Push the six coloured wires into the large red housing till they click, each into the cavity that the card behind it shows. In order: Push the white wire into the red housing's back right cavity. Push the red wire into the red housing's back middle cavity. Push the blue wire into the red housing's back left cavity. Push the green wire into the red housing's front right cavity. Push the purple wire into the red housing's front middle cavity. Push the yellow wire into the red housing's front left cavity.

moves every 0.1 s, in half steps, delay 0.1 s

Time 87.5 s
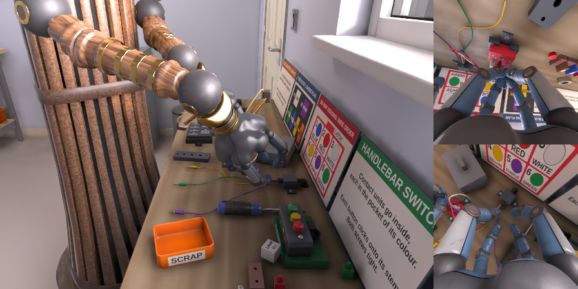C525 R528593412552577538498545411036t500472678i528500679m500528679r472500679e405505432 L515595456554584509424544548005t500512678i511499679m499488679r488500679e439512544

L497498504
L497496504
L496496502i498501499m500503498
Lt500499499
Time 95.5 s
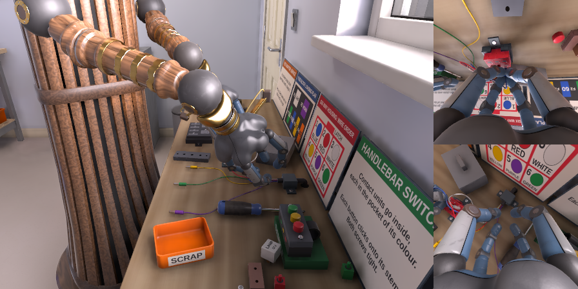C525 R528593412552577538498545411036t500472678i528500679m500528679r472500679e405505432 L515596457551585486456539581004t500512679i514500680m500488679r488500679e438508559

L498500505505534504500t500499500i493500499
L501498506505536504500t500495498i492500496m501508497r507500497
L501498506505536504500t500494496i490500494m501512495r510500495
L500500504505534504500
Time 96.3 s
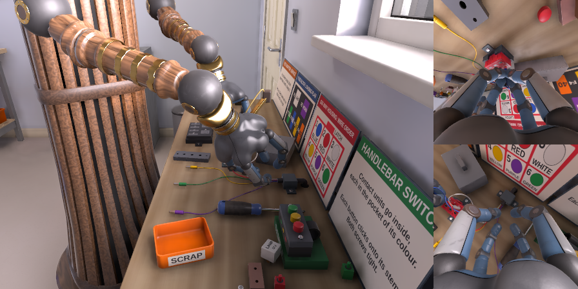C525 R528593412552577538498545411036t500472678i528500679m500528679r472500679e405505432 L516596458535589470500532595001t500510679i510499679m499488680r488501679e447505569

L496512502
L496516502
L496518502
L497520504
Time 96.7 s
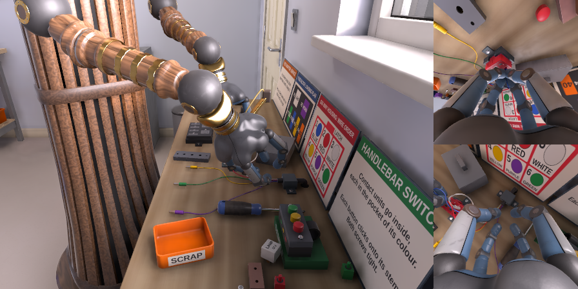C525 R528593412552577538498545411036t500472678i528500679m500528679r472500679e405505432 L515597458534589469502532595001t500509678i510499679m498488680r488501679e448505569

L498524505
L498528505
hold
hold
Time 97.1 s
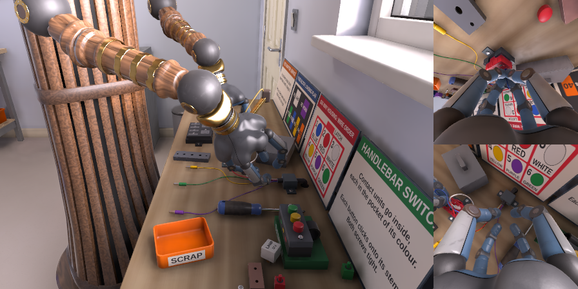C525 R528593412552577538498545411036t500472678i528500679m500528679r472500679e405505432 L515598458534588468502533594001t500509678i509499679m498489680r488502679e448505569

hold
L500526504506498503500
L499528503508496502500
L498530505506496503500
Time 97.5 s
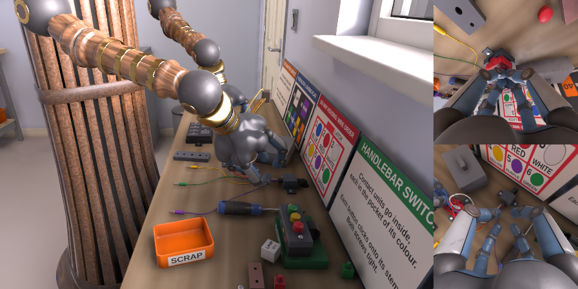C525 R528593412552577538498545411036t500472678i528500679m500528679r472500679e405505432 L515598457534589469501533594001t500510679i509499679m497489679r488502679e447506568

hold
L500528504
hold
hold
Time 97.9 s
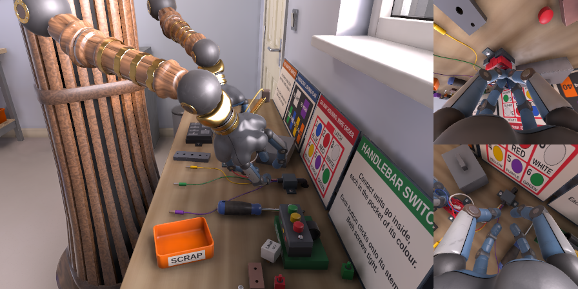C525 R528593412552577538498545411036t500472678i528500679m500528679r472500679e405505432 L515599457534589469500533594001t500510679i509499679m497489679r488502679e447506568

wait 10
L498520505
L497512506t500498498i497501497m503505497r506498497
L495504507t500504499i504501499m503498498r499498498
R495498503 L491498509t500508500i509501500m503493499r494498499
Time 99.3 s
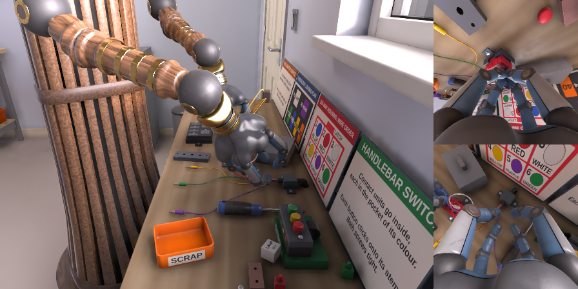C525 R528593412552577538498545411036t500472678i528500679m500528679r472500679e405505432 L515598458534589470500532595003t500511678i509499678m497488679r487502679e447506569

R479498507500506500500 L487494514t500508501i509501501m503493500r494498500
R458498511500516500500 L483492514m503494500r494499500
R439498517500524500500 L480486513m501497500r498500500
R426500519500530500500 L480480513m500499500
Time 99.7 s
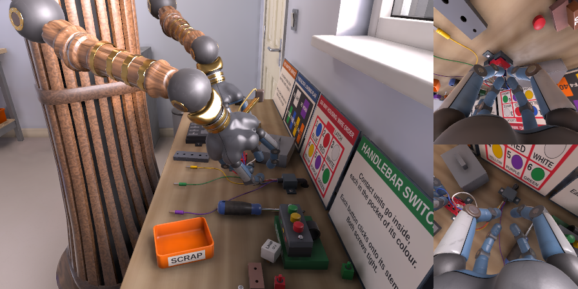C525 R521593414555577532488545412036t500472678i528500679m500528679r472500679e393511439 L513596461533590471500531595018t500518679i518500678m500480678r481500678e446504572

R420504520500532500500 L483470514502496504500m500501500
R418506521498534501500 L487460509504492507500
R418508521498534501500 L495456498507484512500
R421508522500534500500 L500456491509478520500
